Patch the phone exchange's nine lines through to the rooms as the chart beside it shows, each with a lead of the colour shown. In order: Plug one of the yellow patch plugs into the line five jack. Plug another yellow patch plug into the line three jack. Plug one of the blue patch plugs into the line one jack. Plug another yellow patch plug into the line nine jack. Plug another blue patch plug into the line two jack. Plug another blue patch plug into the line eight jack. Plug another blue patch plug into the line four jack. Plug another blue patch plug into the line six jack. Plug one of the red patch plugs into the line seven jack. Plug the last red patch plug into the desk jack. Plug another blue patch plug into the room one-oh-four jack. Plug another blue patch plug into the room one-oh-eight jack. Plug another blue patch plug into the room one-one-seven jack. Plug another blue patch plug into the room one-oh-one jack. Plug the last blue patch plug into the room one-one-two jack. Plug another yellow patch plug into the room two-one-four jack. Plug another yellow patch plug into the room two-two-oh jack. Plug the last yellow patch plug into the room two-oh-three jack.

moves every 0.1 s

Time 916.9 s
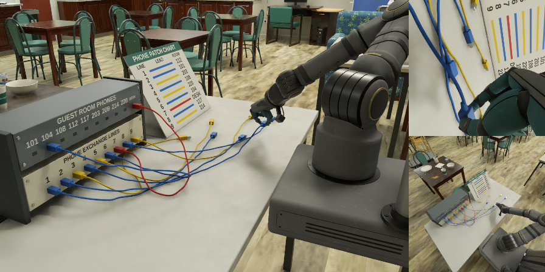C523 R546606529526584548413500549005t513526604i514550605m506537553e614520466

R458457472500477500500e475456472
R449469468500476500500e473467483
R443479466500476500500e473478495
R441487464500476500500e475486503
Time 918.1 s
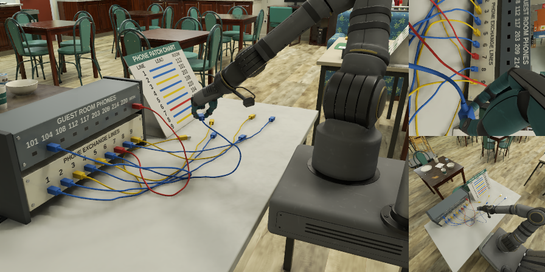C523 R495589489486584553403501474005t513526604i514550605m506538553e588501460

R459492444499477501500e474494498
R457492446499477500500e469493495
R455492448499477500500e463492490
R452491449500477500500t502509498e458492486
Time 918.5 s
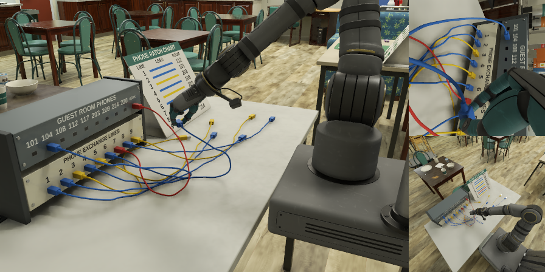C523 R481586470473584547413500450005t513526604i514550605m506538553e577498458

R450491451500477501500e455494482
R449491452500476501500e454497482
R448491453499476501500e455502485
R447490454499476500500e455506489
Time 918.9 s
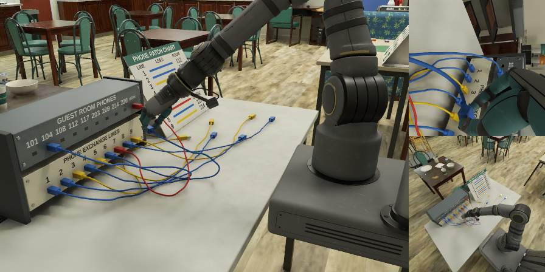C523 R464583454461584539429500429005t514526604i514550605m506538553e562497452

R447491454499477500500
R444494459500477500500
R440499467500477500500
R441505479500478500500
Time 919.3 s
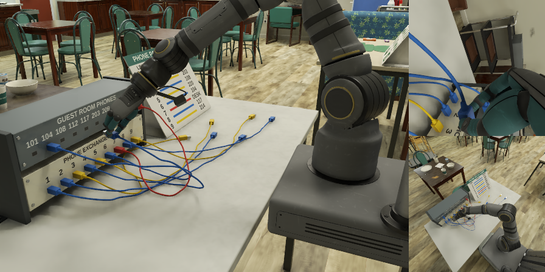C523 R445581440453584526450499413005t514526604i514550605m506538553e547502451

R446511493500481500500
R457513503500486501500
R468512508500491501500
R480508508500495501500
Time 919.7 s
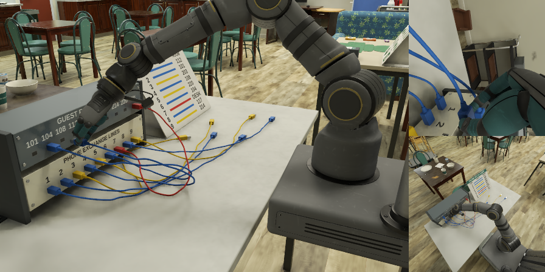C523 R430585439449584517467499406005t514526604i514550605m506538553e532514454

R489504505
hold
hold
hold
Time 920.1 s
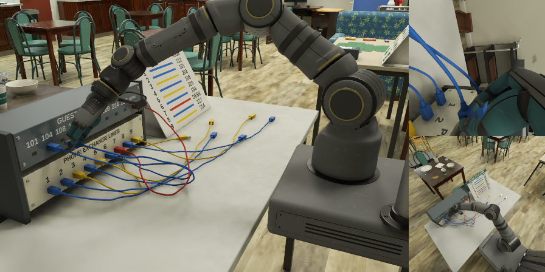C523 R427586440448584516469499405005t514526604i514550605m506538553e530517454

hold
hold
hold
R501499501
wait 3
R498498502
R495498503500500499500
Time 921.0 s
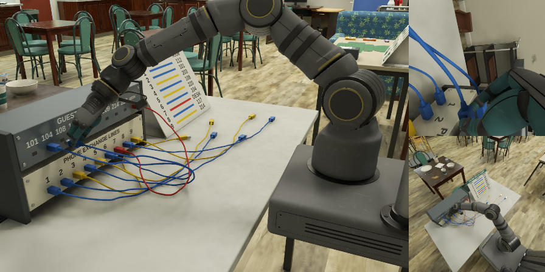C523 R427586440448584516469499405005t514526604i514550605m506538553e530517455

R492498504
R492499504
R491499504
R492500504
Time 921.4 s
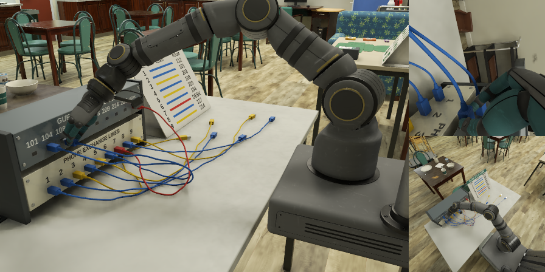C523 R424585441449584516469500405005t514526604i514550605m506538553e528519454

hold
R497500503i501492497
hold
hold
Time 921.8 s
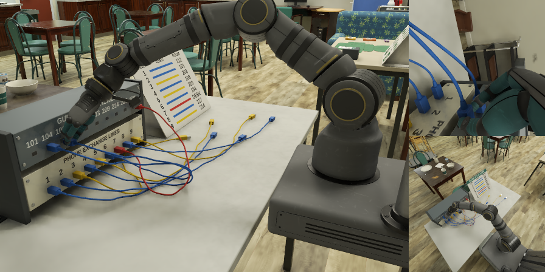C523 R423585441449585516469500405005t515526604i514550605m506538553e527520454

hold
R497500503t500516494i502484494m500500501
Rt501526488i504475488
R496500503t502529485i506472485
R497500503t502528486i506471485m500500499
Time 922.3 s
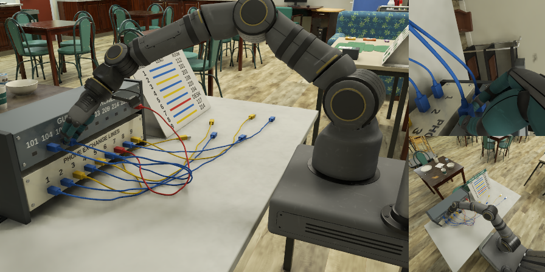C523 R423585442449585516469500405003t516529603i514550605m506538554e526521454

Rt501527487i506470484
hold
hold
hold
R498500503
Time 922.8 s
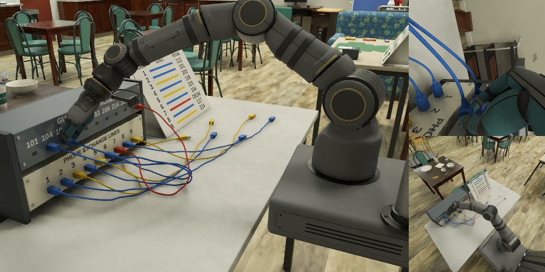C523 R422585442449585516469500405003t515529604i513550605m506538553e526521454

R497500504
R496500504
R495500505
R495501505
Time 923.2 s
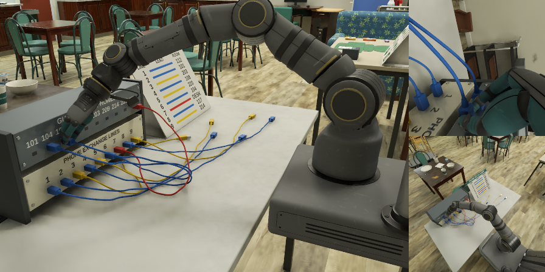C523 R422585442449585516469500405003t516529604i513550605m506538553e526521454

R495501506
R494501506t499527487
R494501507
R494501507500501501500
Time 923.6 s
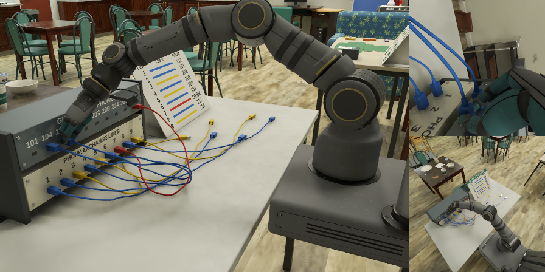C523 R422585442449585516469499405003t516529604i513550605m506538553e525522454

R494501507
R493501507
R493502507
R494502506
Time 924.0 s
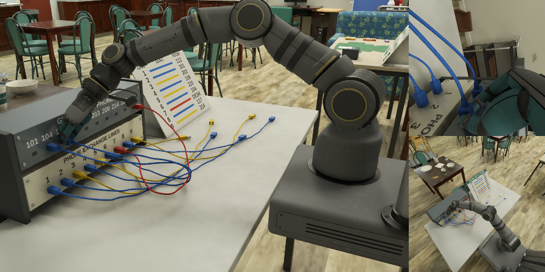C523 R421585443449585516469499405003t516529603i513550605m506538553e525523454

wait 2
R496501505t499525488i506471484
R499500502t499513496i503485495
R502499500t500499500i499500500
R503497499i499501500
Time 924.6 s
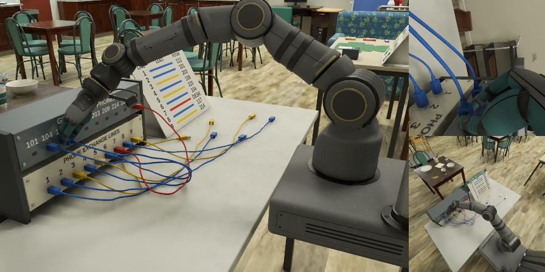C523 R421585443449584516469499405004t516528604i514551606m506538553e525522454

R503494499t500499500i499501500
R506485498t500499500i500501500
R512477495500501500500t500497500i500502500
R528474489500504500500t499495500i500504499m500500502
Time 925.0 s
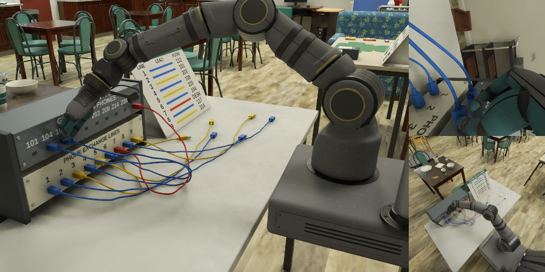C523 R422581442449584517468499405007t516526604i513554606m506538553e527519453

R544478487500508500500t498496500m500499506
R556487497500512500500i500503500m500499504
R560496513500514500500t498499500m499500505
R558504529500516499500m499500505e548469495
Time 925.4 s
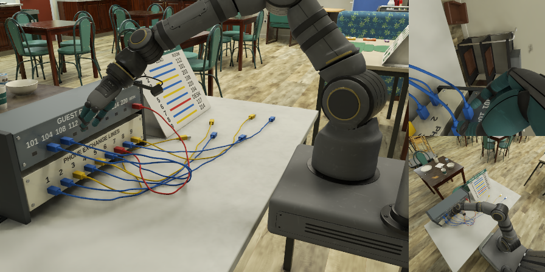C523 R438576441450584522458499409013t514522604i513558605m506537558e542505452

R554507541500516499500e543477495
R550509546500516499500m500500502
R548509550500516499500m500500501
R547509551500517499500
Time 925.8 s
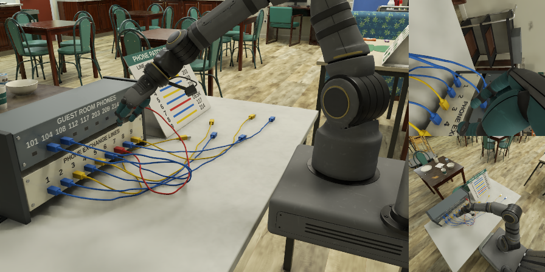C523 R455578455455584531442499419013t513522604i513558606m505536562e556498451

R547509551500517499500
R547509550500517499500
R546509550500516500500
R546509550500516500500
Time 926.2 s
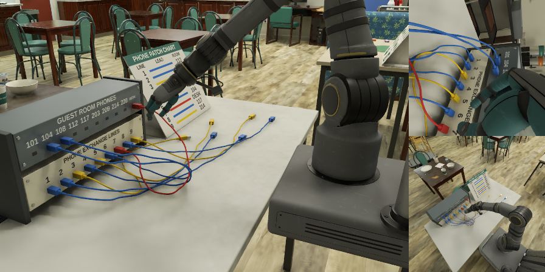C523 R471581472462584539428499431013t513522604i513558606m505536562e564495448

R546509550500517500500
R546508550500517499500
R546508550500517499500
R545508550500516499500
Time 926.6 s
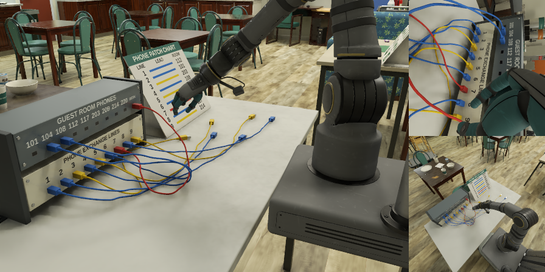C523 R486584488470584545416499446013t513522604i513558605m505536562e569494447

R545509550500516500500
R545509550500516500500
R546509551501517500500
R546509551501517499500
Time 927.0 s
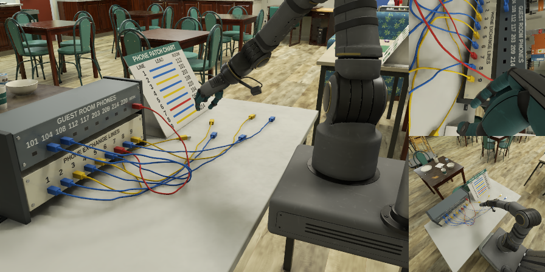C523 R501587505478584550407499462013t513522604i513558606m505536562e572494449

R545508551501517499500
R545509550500517499500
R545508550500517500500
R546509550500517500500
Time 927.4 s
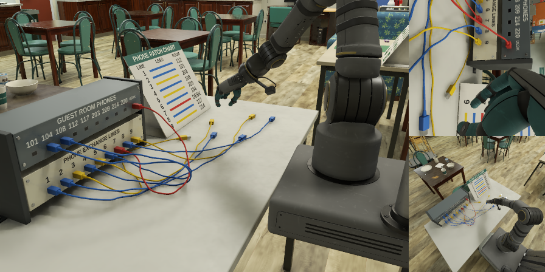C523 R517590522489584553402499481013t513522604i513558606m505536562e575496454

R546508551500517500500
R545508551500516500500
R545508551501516499500
R545508551501516499500
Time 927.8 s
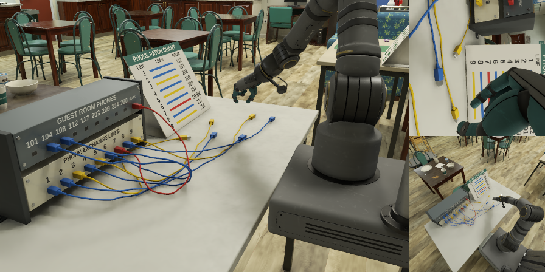C523 R532593539499584554400499499013t513522604i513558606m505536562e579500461

R545508551501517499500
R545508550500517500500
R545509550500517500500
R544513550501517500500
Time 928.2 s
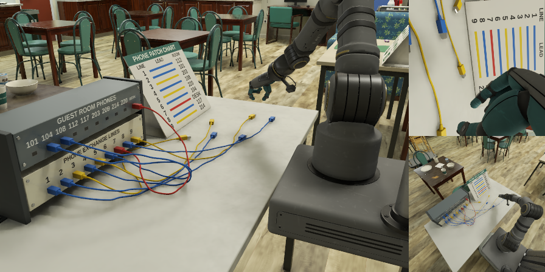C523 R547595555509584553402499518013t513522604i513558605m505536562e582506469

R542517548501516499500
R534524539501515499500
R525529528500513500500
R514529516500510500500
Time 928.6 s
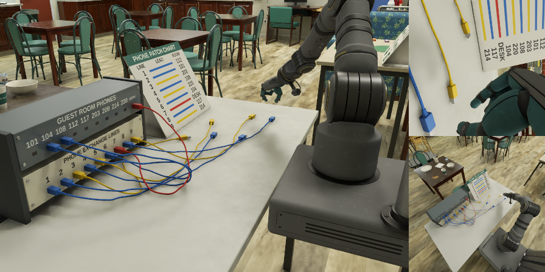C523 R560603569518584551406500534013t513522604i513558606m505536562e584514477

R506525508500507500500
R501516503
R499508501501502500500
hold
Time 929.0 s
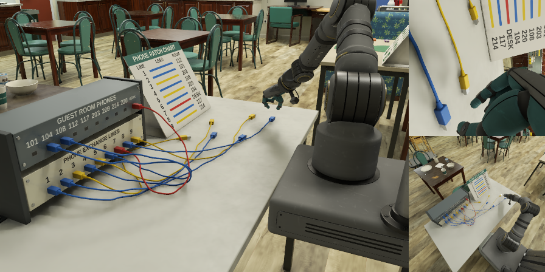C523 R561609571521584550408500540013t513522604i513558606m505536562e587518480

hold
hold
hold
R499506502
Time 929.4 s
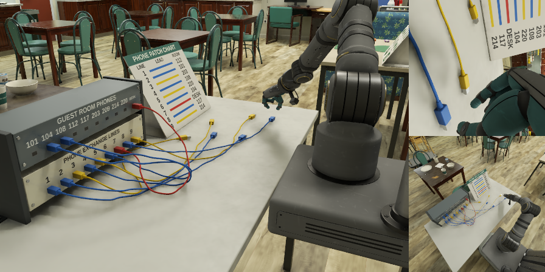C523 R561609571522584550409499540013t513522604i513558606m505536562e588519480

R499513505500499499500
R499523507500498499500
R499528508500497499500
R499526506500497500500
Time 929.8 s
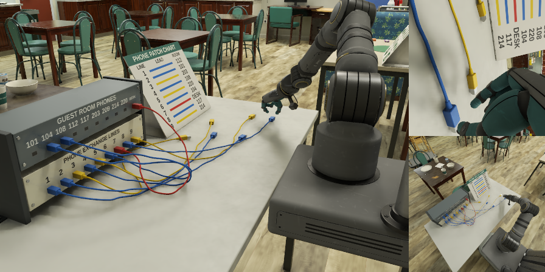C523 R561616573521584550408500539013t513522604i513558606m505536562e589524483

R500520504
R499511501500498500500
hold
R499501500
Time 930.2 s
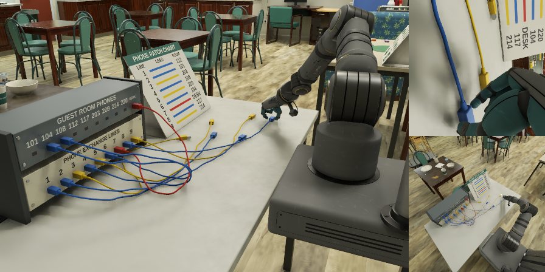C523 R561621574520584551407500537013t513522604i513558606m505536562e590528485

hold
hold
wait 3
R499500499
hold
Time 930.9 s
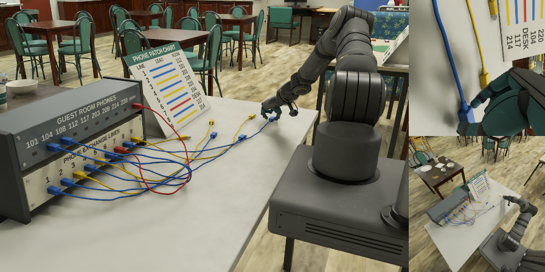C523 R561621574520584551407500536013t513522604i513558606m505536562e590528485

hold
hold
Rt500501501i500497500
Rt500503501i500494500
Rt500504500
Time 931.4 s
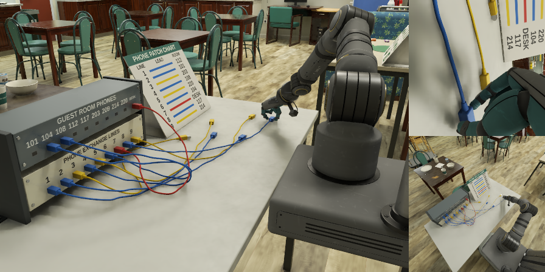C523 R561621574520584551407500536010t513523605i513555606m505536562e590528485

Rt500505500i500494500
Rt499505500i500494500
Rt499505500
Rt500503499i501495499
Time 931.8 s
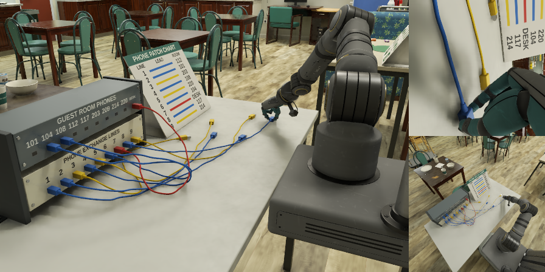C523 R561621574520584551407500536006t512526605i513551606m505536562e590528485

Rt501508497i501492497m500500498
Rt502510497i502490496m500500497
Rt501510497
Rt501512497i502489497m500500497
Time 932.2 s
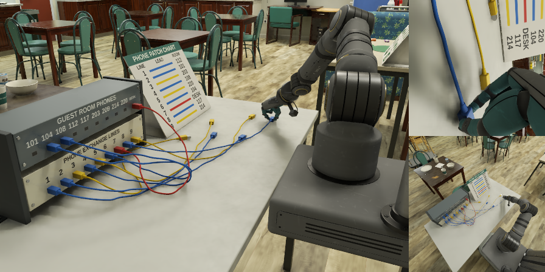C523 R561621574520584551407500536005t513526605i514550605m505536559e590528485

hold
Rm500500497
hold
hold
R499493499m500500498
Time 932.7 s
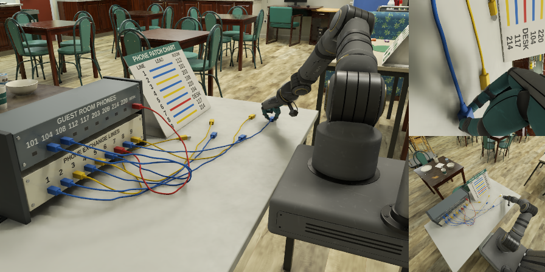C523 R561621574520584551407500536004t513526605i514550606m505537556e590528485

R498484497500499500500
R496470494500495500500
R494460490500492500500t502511497m500501498
R489451483500488500500
